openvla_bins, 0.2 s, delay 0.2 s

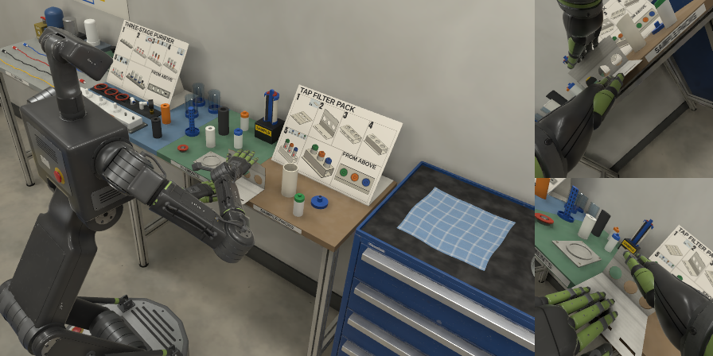R -111 0 1760, 3 51 86, 31 -82 48, 30, tips 56 104 75, 27 145 95, 5 153 102, -17 149 93, -40 123 85. L -191 107 1761, 32 58 75, -74 64 -18, 29, tips 55 -104 74, 27 -143 97, 4 -154 102, -18 -145 97, -40 -123 86. Base. Camera 1945, 4 -80 -60

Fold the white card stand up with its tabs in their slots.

132 132 134 129 122 126 72 128 128 128 128 128 128 128 128 128 128 127 129 128 128 128 128 128 128 128 128 128 37 128 128 128 128 128 128 128 128 128 128 128 128 128 128 128 128 128 128
